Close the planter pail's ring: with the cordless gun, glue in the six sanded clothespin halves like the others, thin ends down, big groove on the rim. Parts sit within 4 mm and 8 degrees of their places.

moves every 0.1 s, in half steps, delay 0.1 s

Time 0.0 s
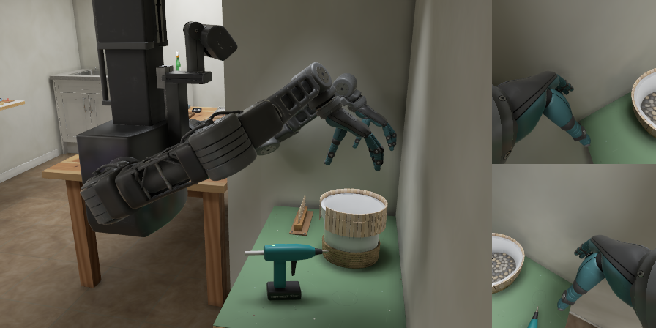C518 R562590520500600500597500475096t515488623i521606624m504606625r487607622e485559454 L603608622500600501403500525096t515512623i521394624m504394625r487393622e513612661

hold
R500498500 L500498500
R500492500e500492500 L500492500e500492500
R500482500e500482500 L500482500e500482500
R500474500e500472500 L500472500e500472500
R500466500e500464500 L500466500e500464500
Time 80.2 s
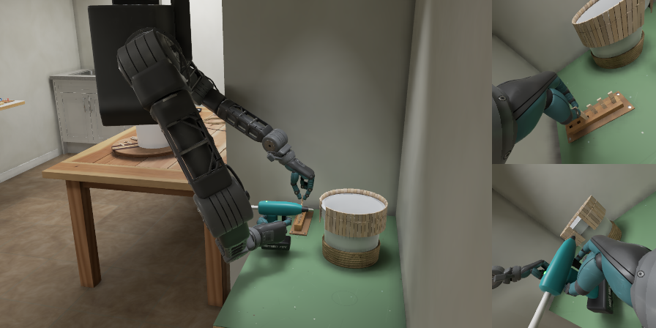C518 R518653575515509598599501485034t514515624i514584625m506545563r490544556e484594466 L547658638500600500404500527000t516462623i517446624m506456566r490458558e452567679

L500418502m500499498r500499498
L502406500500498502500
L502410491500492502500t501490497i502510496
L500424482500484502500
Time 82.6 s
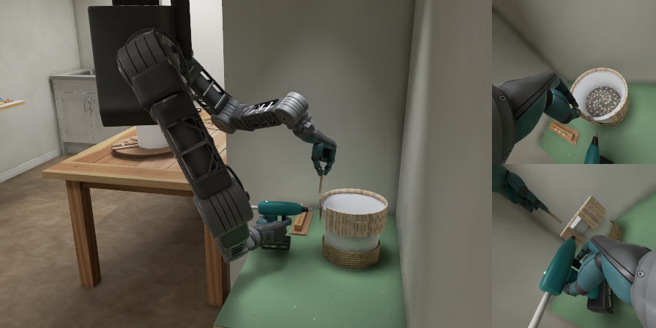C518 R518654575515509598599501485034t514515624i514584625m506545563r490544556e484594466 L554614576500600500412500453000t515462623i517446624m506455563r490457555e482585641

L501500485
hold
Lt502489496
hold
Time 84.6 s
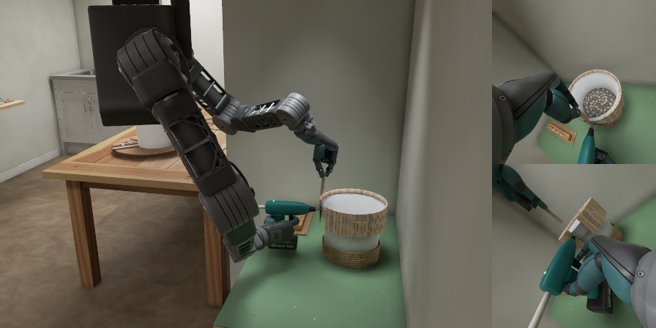C518 R524653575515509598599501485034t514515624i514584625m506545563r490544556e487592466 L554614573500600499412500453000t516462623i516446625m506455562r490457555e484585637

Rt505522496i503478498r500499501
Rt505528494i504472496
R500500500t504528493
R500502500r500500499
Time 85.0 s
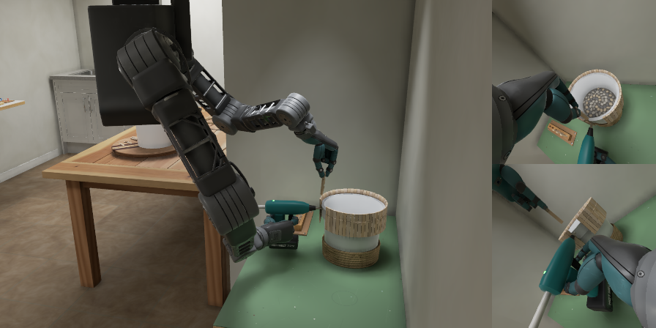C518 R524653574515509598599501485031t515518624i515582626m506545563r490543557e487592466 L554614573500600499412500453000t516462623i516446625m506455562r490457555e484585637

R500504500m500500499
R500504500i502473495
R500504500
R500506500
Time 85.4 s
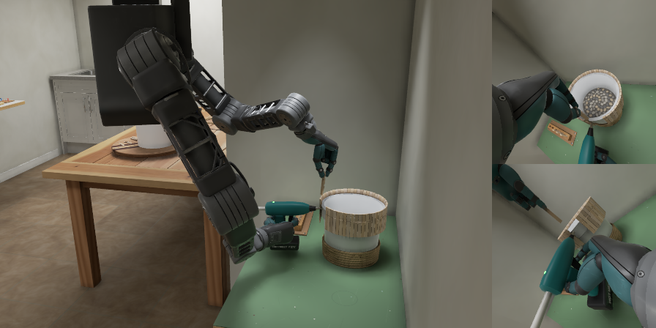C518 R524654574515509598599501485030t514518624i515582626m506545563r490543556e487593466 L554614573500600499412500453000t516462623i516446625m506455562r490457555e484585637

R502506500
R502506500
R500506500
R500504500
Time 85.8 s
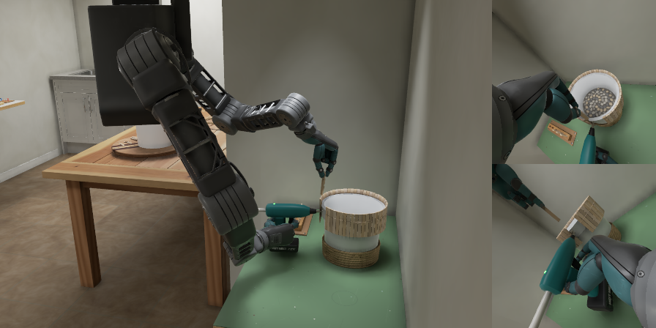C518 R524655574515509598599501485030t514518624i513582625m506545563r490543556e486593467 L554614573500600499412500453000t516462623i516446625m506455562r490457555e484585637

R500502500
hold
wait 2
R500500500t504521495i504478497
R502504500t504518497i503482498
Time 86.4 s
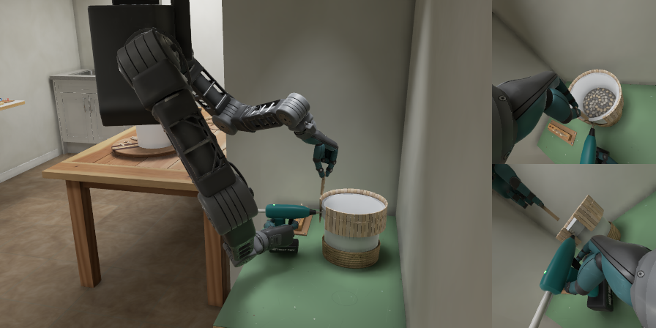C518 R524656574515509598599501485030t514518624i513582625m506545563r490543556e486593468 L554614573500600499412500453000t516462623i516446625m506455562r490457555e484585637

R502506500t503515498i502485499
R500504500t503513498i502486499
Rt503513498i502488499
R500502502t503512498i502488499
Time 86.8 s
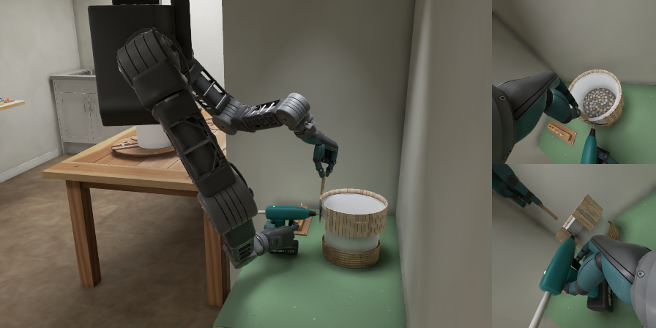C518 R524657574515509599599501485032t514517624i514583626m506545563r490543556e486594469 L554614573500600499412500453000t516462623i516446625m506455562r490457555e484585637

Ri501489499
Rt503511498
Rt503510499
Ri502488500
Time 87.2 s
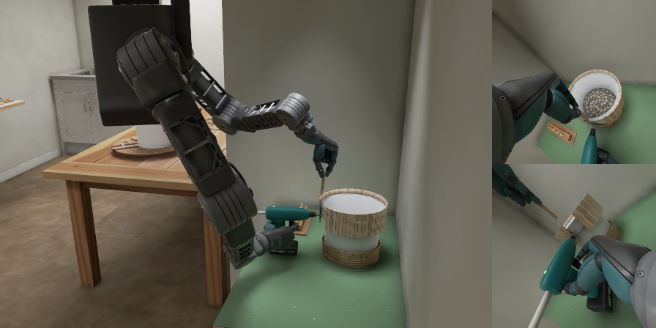C518 R524657574515509599599501485033t514516624i514584625m506545563r490543556e486594469 L554614573500600499412500453000t516462623i516446625m506455562r490457555e484585637

Ri502489500
hold
R498498498 L500502500500502500500
R488496500 L496508501500508500500
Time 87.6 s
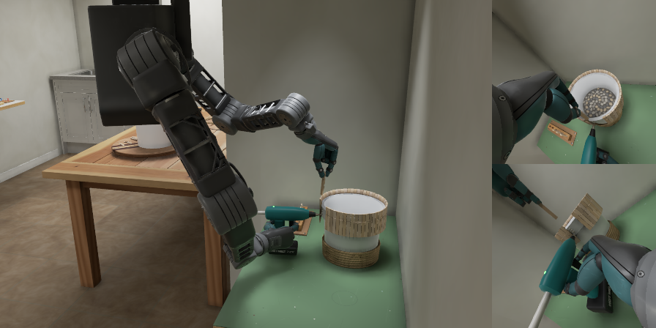C518 R524657574515509598599501485034t514516624i514584626m506545563r490543556e486594469 L554614573500600499412500453000t516462623i516446625m506455562r490457555e484585637

R476494503 L492516500500516500500
R469494506 L487524498500524500500
R471492506 L487532498500530498500e483496536
R476494505 L489544498500536498500e482494540
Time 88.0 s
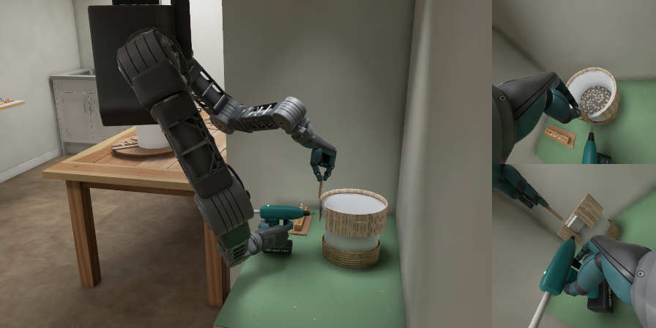C518 R519657575515509598599501485034t514516624i514584626m506545563r490543556e484594468 L552618573500600500406500465000t516462623i516446625m506455562r490457555e482585641

R482494504 L494552501500536498500
L498556500500530498500
L502554502499520496500
L504546501499510496500
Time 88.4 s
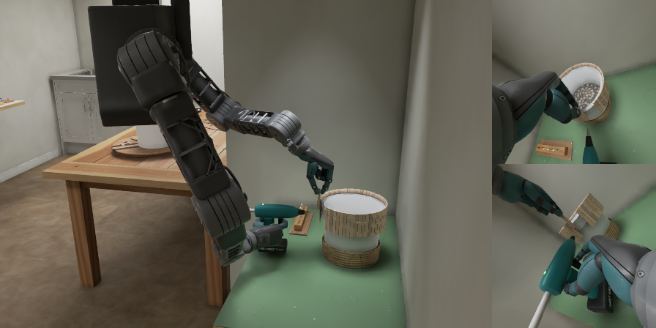C518 R515656576515509598599501485034t514516624i514584626m506545563r490543556e483595467 L551629573501600500401501488000t516462623i516446625m506455562r490457555e478585648

L505536503499504494500
L504530501501502494500
L503522504501504494500
L503512504499506494500
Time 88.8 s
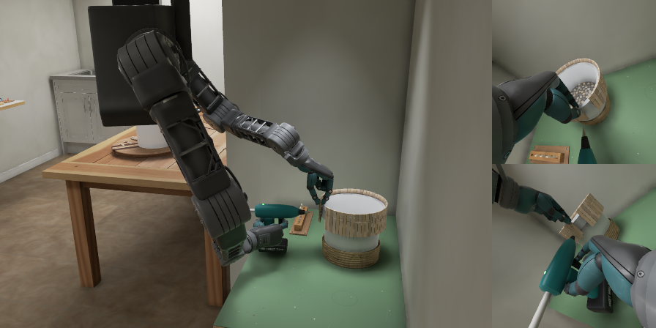C518 R516656576515509598599501485034t514516624i514584626m506545563r490543556e483595467 L552637573505600500400505491000t516462623i516446625m506455562r490457555e475586648

L502506508499506496500
L499502506499506496500
L499500504
L501500504500504498500
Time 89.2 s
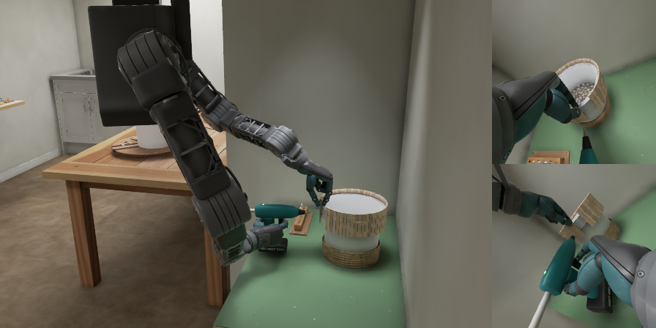C518 R516656576515509598599501485034t514516624i514584626m506545563r490543556e483595467 L553638575508600499400508496000t516462623i516446625m506455562r490457555e474586650

L501500504502502498500
L501498504501502496500
L498500502500500492500t500489496
L496502503500500480500e485502509
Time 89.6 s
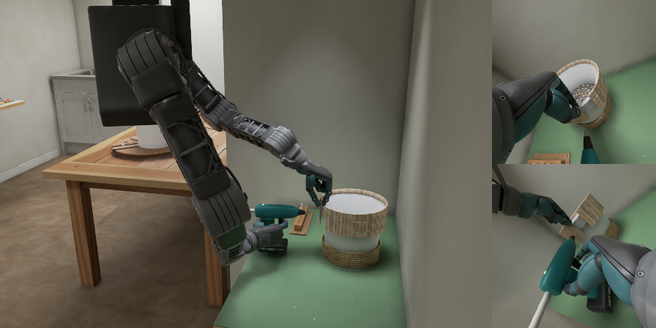C518 R516656575515509598599501485034t514516624i514584626m506545563r490543556e483595467 L553638575511599499401511498000t517462623i516446624m506455562r490457555e473586651

L496504503500498469500
L496504503501498465500
L498504502500498467500
L503504504501500473500
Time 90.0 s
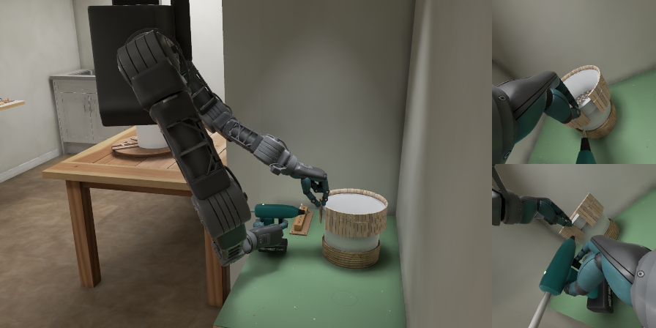C518 R516656575515509598599501485034t514516624i514584626m506545563r490543556e483595467 L553638575531595500405531497000t516462623i516446625m506455562r490457555e468587652

L507504503500500480500
hold
hold
hold
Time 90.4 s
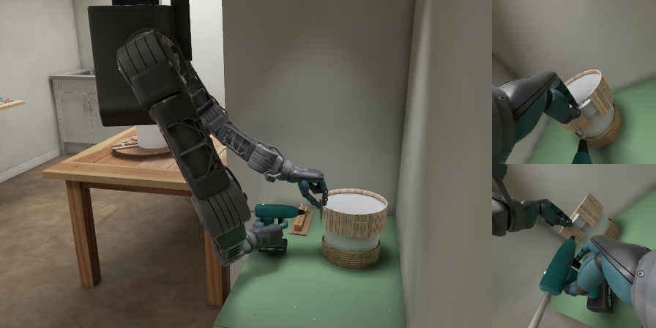C518 R515656575515509598599501485034t514516624i514584626m506545563r490543556e483595467 L553638575541591499409541497000t516462623i516446625m506455562r490457555e465589652

hold
hold
hold
hold
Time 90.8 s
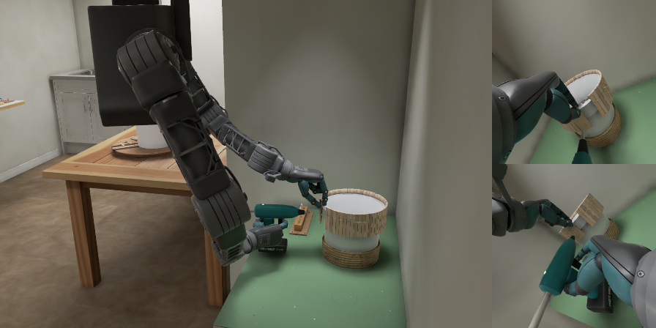C518 R515656576515509598599501485034t514516624i514584626m506545563r490543556e483595467 L553638575541591499409541497000t516462623i516446625m506455562r490457555e465589652

L507500503
L509500502
hold
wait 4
Lt499489496i502512495
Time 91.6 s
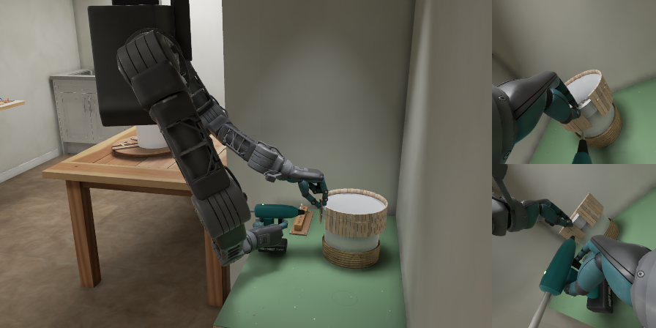C518 R515656576515509598599501485034t514516624i514584626m506545563r490543556e483595467 L553638574541591499409541497000t516463623i516446625m506455562r490457555e465589652

hold
hold
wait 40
L503500504
L500498502
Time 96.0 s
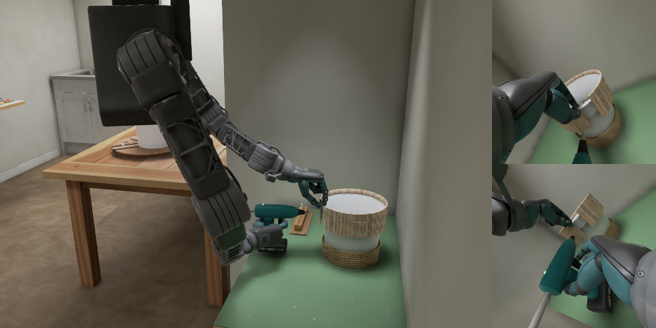C518 R515656576515509598599501485034t514516624i514584626m506545563r490543556e483595467 L553638574541591499409541497000t516463623i516446624m506455562r490457555e465589652

L498498502
L496498501500498500500
hold
hold
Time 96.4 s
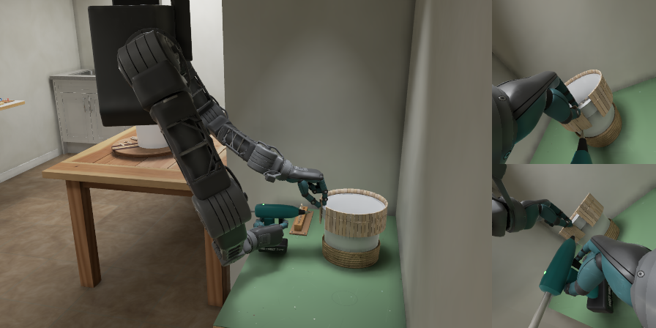C518 R516656575515509598599501485034t514516624i514584626m506545563r490543556e483595467 L553638574541591500409541497000t516461623i516445625m506455562r490457555e464589652

Lt499491497
hold
hold
L500500500
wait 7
Lt500494498i502510496
Lt500498500i501503499
Lt500501500i500499500
Lt500502500i500498500
hold
Rt504510499i501489499
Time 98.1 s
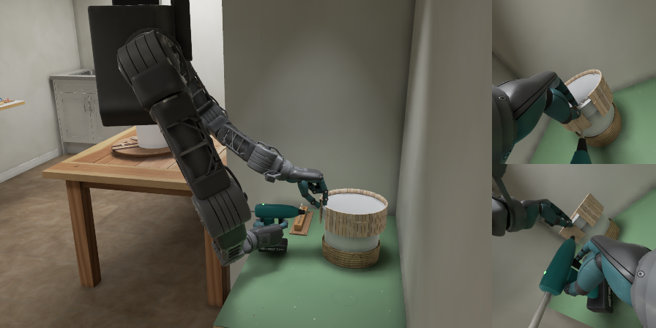C518 R516656576515509598599501485034t514516624i514584626m506545563r490543556e483595467 L553638574541591500409541496000t516463623i516442625m506455562r490457555e464589652

L500496500t500502500i499499500
L500480500
L498464502t500504500i499495500m500500502r500501502
L499456506t500504501r500501505
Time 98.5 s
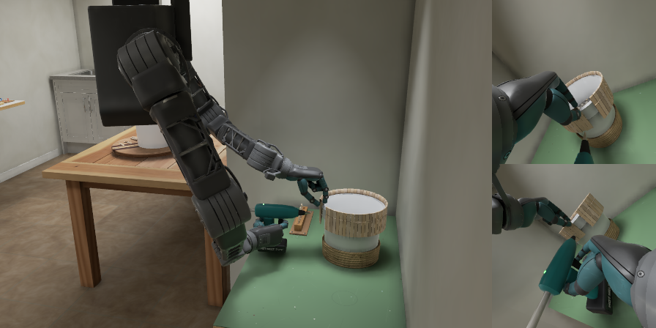C518 R516656576515509598599501485034t515515624i514584625m506545563r490543556e483595467 L553636574541591499409541496002t515465623i516442625m506455562r490457555e464589652

L500460512501504504500t500505501i500495500m500500505r500503506
R503496495500498500500 L500472531502508512500i500497500m500503506r500502506
R506494491500496500500 L498484551504512518500m500501507r500501505
R507492486500494500500 L496492570505518524500m500500505r500500504e502440569
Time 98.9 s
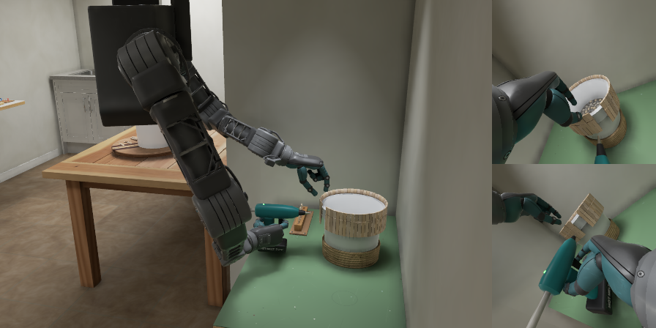C518 R516656575514509599599501486034t515515624i514584625m506545563r490543556e483595467 L552629579536593499407536500008t515470624i516436625m507457569r490460562e465586657

R504494489500494500500 L496496580506522529500t500501500m500499504e501426575
R506494489500494500500 L495496587504522532500e498422572
R506492489500494500500 L493498585504522532500m500500502r500500501e494424562
R507492486500494500500 L494506583504520528500e490432551
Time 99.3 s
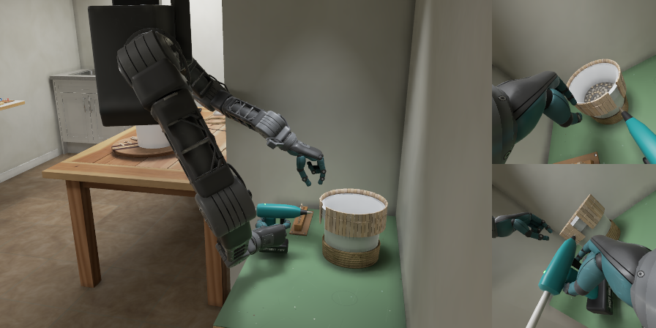C518 R517655572510509599599501490034t515515624i514584625m506545563r490543556e485593464 L550628596516599499403516515010t515471624i516435625m507457573r490460565e465572671

R506494489500494502500 L494516583503516524500
R505496487500494502500 L492538583502512518500
R506494489t502511499 L491554579500506510500
R503494493500498500500 L491570577
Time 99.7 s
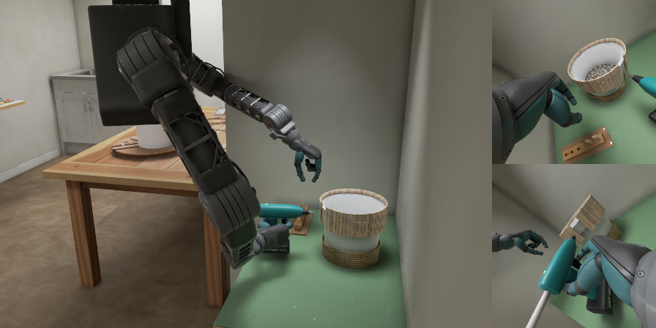C518 R518653570506509599600502494034t515515624i514584625m506545563r490543556e487590461 L548634613501600500403501526010t515471624i516435625m507457574r490460566e462560680

L490576573
L491570565
L492562553
L495556534
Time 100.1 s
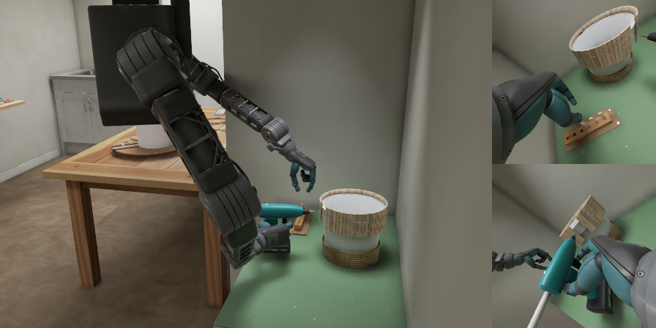C518 R518653569505509599600502495034t515515624i514584625m506545563r490543556e488590460 L546648628500600499404500526010t515471624i516435625m507457574r490460566e457559682

L497550517
L499538504
L500526500
L502514500
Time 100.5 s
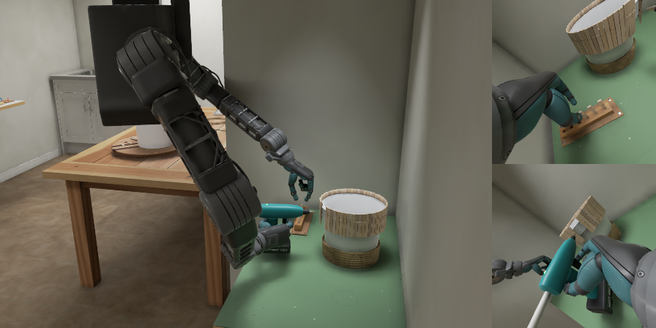C518 R518653569505509599600502495034t515515624i514584625m506545563r490543556e488590460 L545658631500600499404500526010t515471624i516435625m507457574r490460566e457563681

hold
L500500500
hold
hold
hold
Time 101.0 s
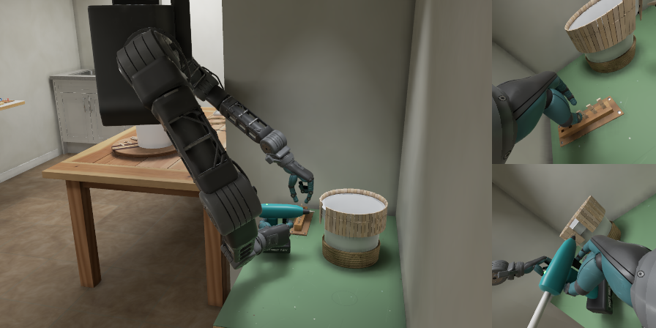C518 R518653569505509599600502495034t515515624i514584625m506545563r490543556e488590460 L545659631500600500404500526010t515471624i516435625m507457574r490460566e457564680

hold
hold
hold
Rt502511499i502489500 L502514502t500499500i500502500
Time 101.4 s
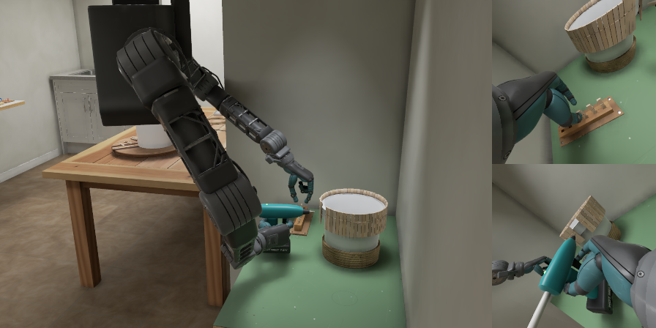C518 R518653569505509599600502495034t515515624i514584625m506545563r490543556e488590460 L545659631500600500404500526010t515471624i516435625m507457574r490460566e457564680

L502526502t500496499i500503499r500500499
L500530500t500497500i500503500r500499500
L500526500t500497499i500503499r500500499
L502516500t501493498i501507498m500500497r500500498
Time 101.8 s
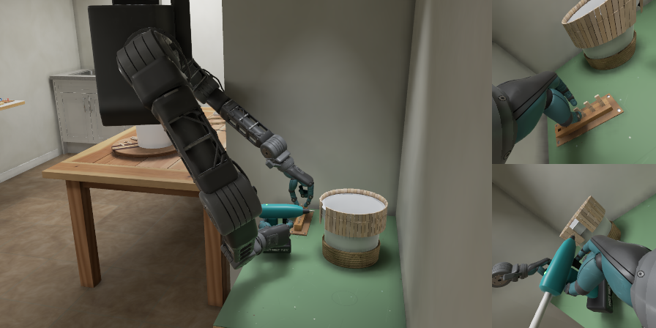C518 R518653569505509599600502495034t514516624i514584625m506545563r490543556e488590460 L545664631500600500404500526006t515468624i516438625m507457574r490460566e457566678

Lt500500501i500501500m499500500r500501500
Lt500497499i500503499m500500499r500500499
Lt499502502i499498502m500500502r500500502
Lt500498501i500500501
Li500500501
